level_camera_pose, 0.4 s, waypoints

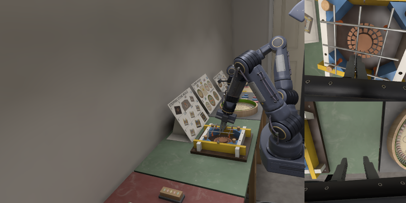R 510 555 1520, 0 100 -1, 45 1 89, 36. L 346 633 1236, -27 96 10, 84 29 -46, 3. Base. Camera 1564, -4 30 95, 99 13 0
R628639630500600499545501589036 L586658559473596510584529454003 B500500500

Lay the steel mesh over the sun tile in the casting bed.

R629637637500600500548500588036 L586658559473596511584529454000
